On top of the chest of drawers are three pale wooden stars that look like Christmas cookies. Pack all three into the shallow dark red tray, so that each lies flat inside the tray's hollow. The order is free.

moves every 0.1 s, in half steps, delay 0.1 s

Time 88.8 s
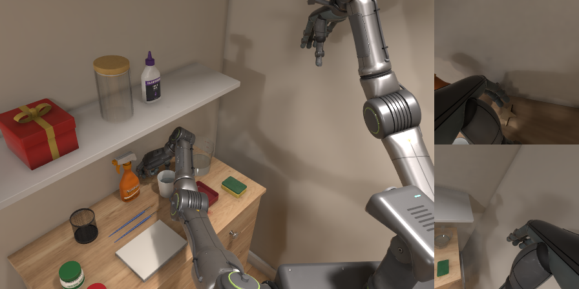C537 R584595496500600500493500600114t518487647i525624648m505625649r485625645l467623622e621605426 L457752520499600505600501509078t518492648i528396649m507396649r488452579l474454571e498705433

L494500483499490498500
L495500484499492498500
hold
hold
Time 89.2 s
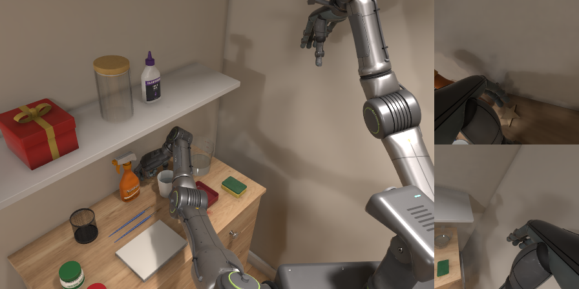C537 R584595496500600500493500600114t518487647i525624648m505625649r485625645l467623622e621605426 L455753518500600504599499515078t518492648i528396649m507396649r488452579l474454571e497703434

hold
hold
L502500489
L501502487499500498500
L501506487
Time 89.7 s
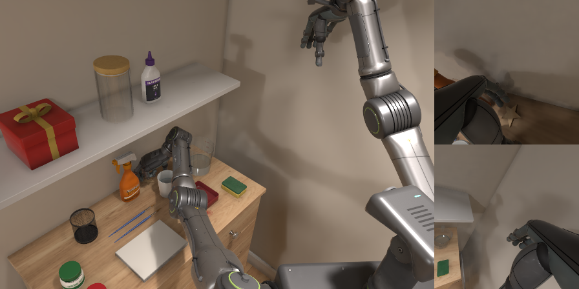C537 R584595496500600500493500600114t518487647i525624648m505625649r485625645l467623622e621605426 L455753518501600504599499516078t518492648i528396649m507396649r488452579l474454571e497703434

L502508492
L503508493
L504506495
hold
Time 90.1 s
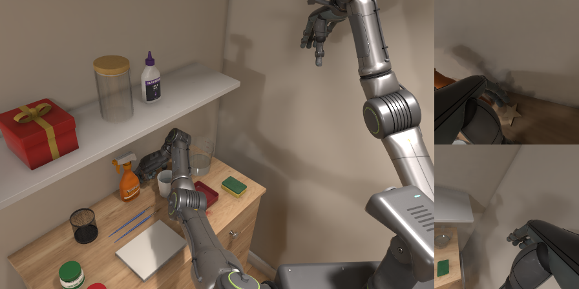C537 R584595496500600500493500600114t518487647i525624648m505625649r485625645l467623622e621605426 L454755517501600504599498516078t518492648i528396649m507396649r488452579l474454571e496704433

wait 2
Lt500498500i500502500m500502500
Lt500494500i500506500m500505500
Lt500491500i500509500m500508500
L502496496t500489500i500510500m500510500
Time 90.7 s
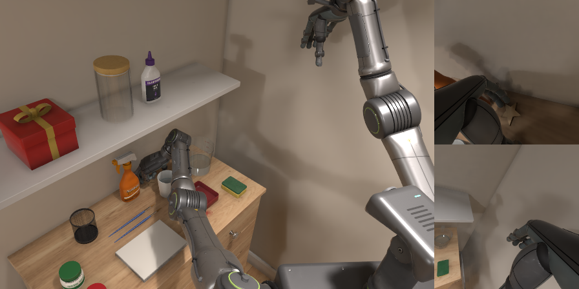C537 R584595496500600500493500600114t518487647i525624648m505625649r485625645l467623622e621605426 L455756517501600504599498516074t518490648i528399649m507398649r488452579l474454571e497704433

Lt500489500i500510500m500511500
L503498498501500502500t500497500i500505500m500505500
Lt500498500i500504500m500504500
L503498498i500501500m500501500
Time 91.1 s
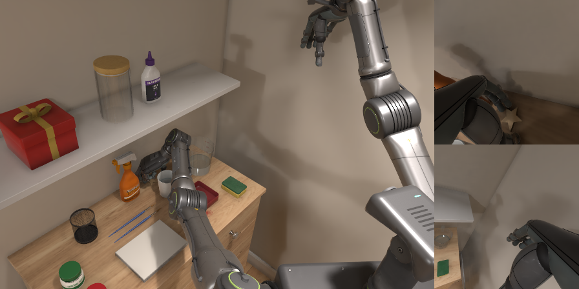C537 R584595496500600500493500600114t518487647i525624648m505625649r485625645l467623622e621605426 L454756517501600504599498516050t518478648i528411649m507410649r488452579l474454571e497704433

Lt500494499i500503500m500504499r500500498l500499499
Lr500500497l501499498
L502496496t500493499i500504499m500504499r500500496l501499497
L502496496499500503500t500502501i500499500m500499501r500500501l500500501
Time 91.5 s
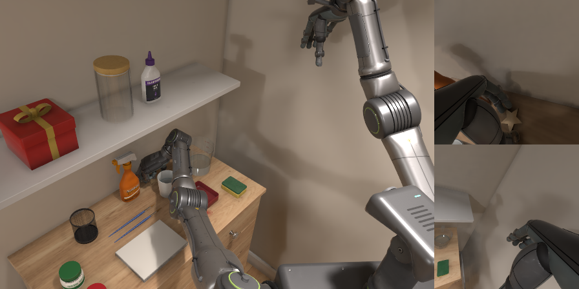C537 R584595496500600500493500600114t518487647i525624648m505625649r485625645l467623622e621605426 L454756518501600504599498516043t518474647i528413649m507414648r488452577l475453570e497703434

Lt500503501
hold
L503496493500500500500
hold
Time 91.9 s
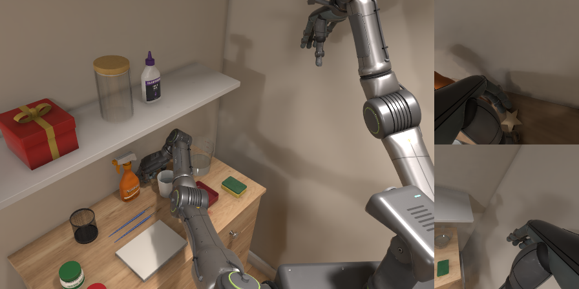C537 R584595496500600500493500600114t518487647i525624648m505625649r485625645l467623622e621605426 L454756518500600503599500516045t518475648i528413649m507413649r488452578l474453570e498702434

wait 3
L503494493t500497500i500501500m500502500
L503494491t500494500i500505500m500506500
Lt500491500i500508500m500509500
Lt500490500i500510500m500510500
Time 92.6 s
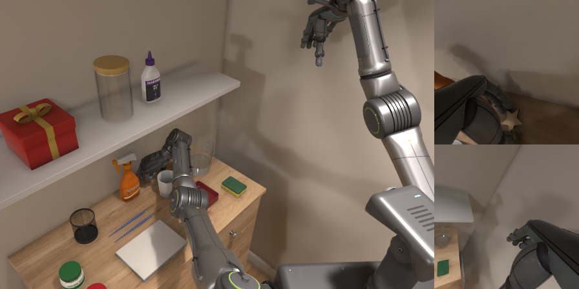C537 R584595496500600500493500600114t518487647i525624648m505625649r485625645l467623622e621605426 L454756518500600504599499516037t518471648i528416649m507417649r488452578l474453570e498702434

Lt500489500i500511500m500504500
L503500493t500499499i500499500m500501499
Lt500495498i499501499m500503498r500500499l501500499
Lt501491496i499503498m500505497r500500496l501500497
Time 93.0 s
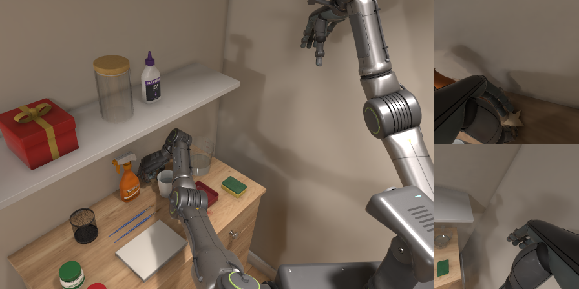C537 R584595495500600500493500600114t518487647i525624648m505625649r485625645l467623622e621605426 L454755517500600504599499516028t518467648i529421650m507421649r488452578l474453570e497703434

Lt501489497m500506498
Li499504499r500500496l501500497
Lr500500497l501499497
Lr500500497
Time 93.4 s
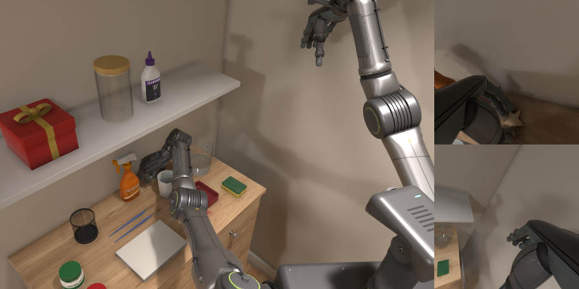C537 R584595496500600500493500600114t518487647i525624648m505625649r485625645l467623622e621605426 L454756517500600504599499516028t518467648i529421649m507422649r489452574l475453567e497703434

L502496496r500499497l500500497
L504490495r500499497l500500497
L505478497500504500500
L510462501500508500500r499499497l500499498
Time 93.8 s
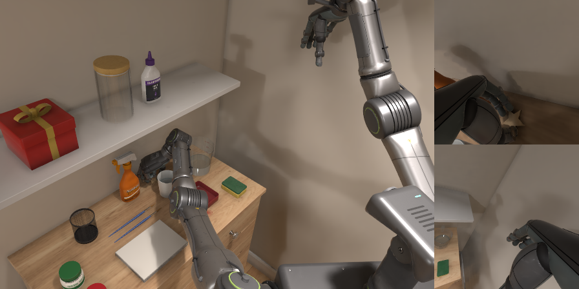C537 R584595496500600500493500600114t518487647i525624648m505625649r485625645l467623622e621605426 L454755518500600503599499516028t518467648i529420649m507421649r489452570l475452563e497703434

L519446507501516502500
L530434516499524503500
L540432522501532504500r500498499l500499499
L548436526499538503500
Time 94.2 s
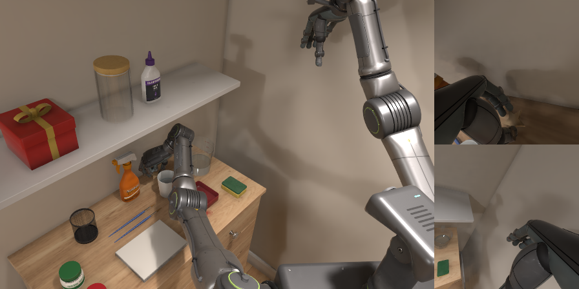C537 R584595495500600500493500600114t518487647i525624648m505625649r485625645l467623622e621605426 L457747520500600503600500507028t518467648i529420649m507421649r488451568l474451561e497704433

L551444524499540503500
L554454520499540503500
L555460515501540504500
L558466508501540504500
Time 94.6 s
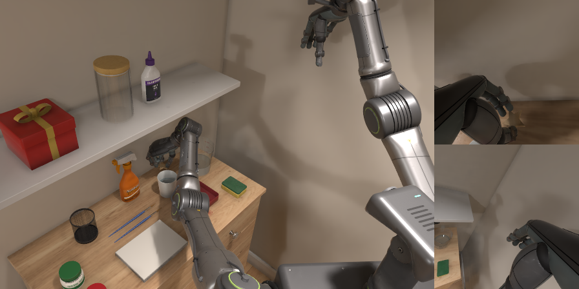C537 R584595496500600500493500600114t518487647i525624648m505625649r485625645l467623622e621605426 L465739524499600503599502485028t518467648i529420649m507421649r488449567l474450561e499705433

L560470501501540504500
L563476495501540504500
L566480484501540504500
L568486473499540503500
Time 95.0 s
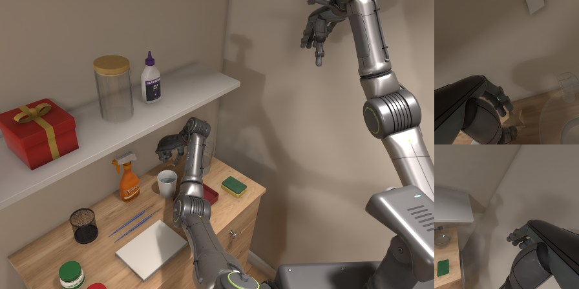C537 R584595496500600500493500600114t518487647i525624648m505625649r485625645l467623622e621605426 L474734525497600504593505463028t518467648i529420649m507421649r488449567l474450561e500711432

L572492460499540503500
L575496451501538504500
L574502442501536504500
L573506436501532504500
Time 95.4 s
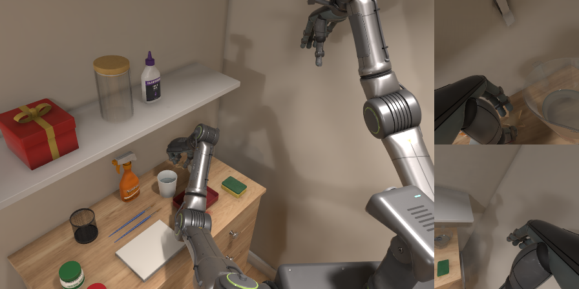C537 R584595496500600500493500600114t518487647i525624648m505625649r485625645l467623622e621605426 L486733519495600505582507443028t518467648i529420649m507421649r488449567l474450561e502722427

L572512432499528503500
L570516431501522502500
L571520433501520502500
L569524434501516502500
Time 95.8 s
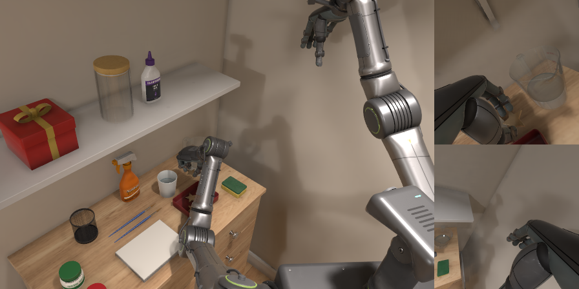C537 R584595496500600500493500600114t518487647i525624648m505625649r485625645l467623622e621605426 L497735509494600507572510431028t518467648i529420649m507421649r488449567l474450561e506734420

L565530439498512501500
L557532444497508499500
L545532456
L531526468496504498500
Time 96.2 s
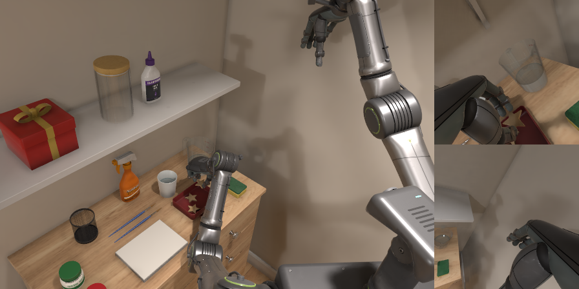C537 R584595495500600500493500600114t518487647i525624648m505625649r485625645l467623622e621605426 L507740499493599508567510427028t518467648i529420649m507421649r488449567l474450561e513744413

L520520480
hold
hold
hold
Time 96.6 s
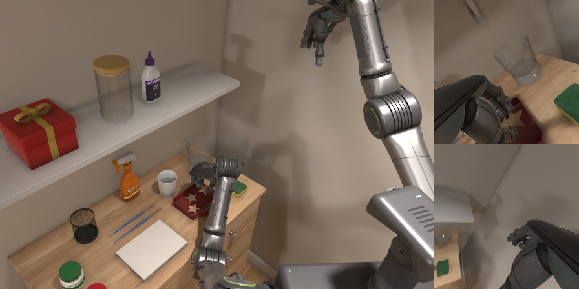C537 R584595496500600500493500600114t518487647i525624648m505625649r485625645l467623622e621605426 L510744496494600507566509425028t518467648i529420649m507421649r488449567l474450561e517748410

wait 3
L502498499
hold
hold
L499516503
L498532504
L499546503
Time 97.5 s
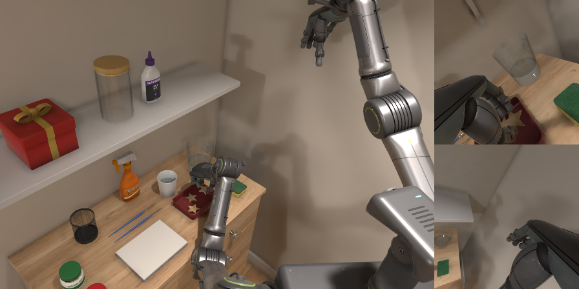C537 R584595496500600500493500600114t518487647i525624648m505625649r485625645l467623622e621605426 L510745496494600506566508425028t518467648i529420649m507421649r488449567l474450561e517748410

L500548500
L502538499
L501526497
L502512499503498501500
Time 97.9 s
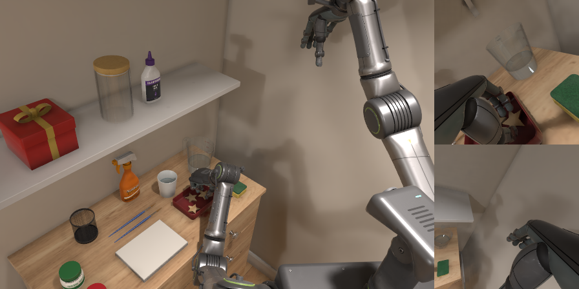C537 R584595496500600500493500600114t518487647i525624648m505625649r485625645l467623622e621605426 L510753497494600506566508425028t518467648i529420649m507421649r488449567l474450561e518752406

hold
hold
L501498497500500500500
L501498497
hold
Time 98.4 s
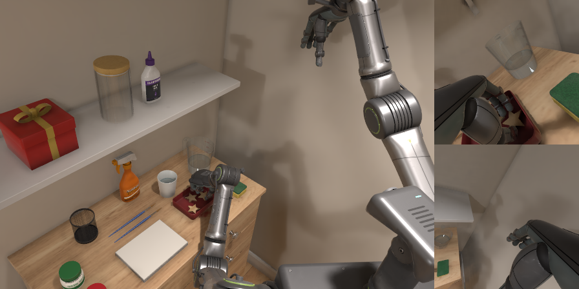C537 R584595496500600500493500600114t518487647i525624648m505625649r485625645l467623622e621605426 L509754497494600507567509426028t518467648i529420649m507421649r488449567l474450561e518753405

Lt501491498i499504499m500505498l500500501
Lt501497499i499501499m500501499r500500503l501502503
Lt500503500i500497500m500496500r500502505l500501505
Lt500506500i500496500m501495500r500503509l500502505
Lm501495500l500501504
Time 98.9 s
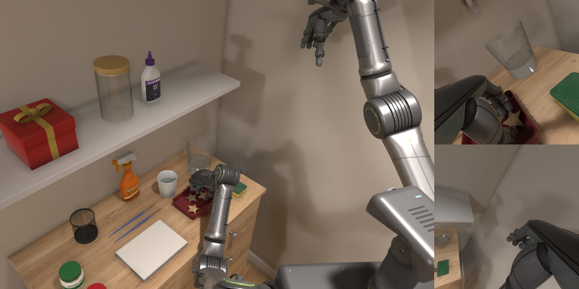C537 R584595496500600500493500600114t518487647i525624648m505625649r485625645l467623622e621605426 L509754497494600507567509426031t518468647i528419649m507419649r488451571l474452565e518753405

Lm500498500r500501505
L502492499l501500502
L503486498r500500502l501500502
L503468498501500502500
